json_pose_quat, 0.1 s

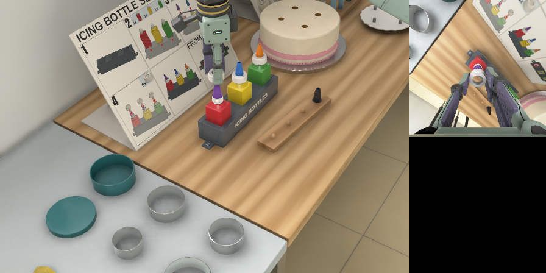R 739 284 185, 0 0 -100, 68 -73 0, 33. Base. Camera 176 1087 869, 45 -60 -66, -82 -56 -5
{"arm": {"position": [0.739, 0.284, 0.185], "rotation": [0.001, -0.930, -0.368, 0.001], "gripper": 0.033}, "base": [0.000, 0.000, 0.000]}

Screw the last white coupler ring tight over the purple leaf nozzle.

{"arm": {"position": [0.739, 0.284, 0.169], "gripper": 0.025}}
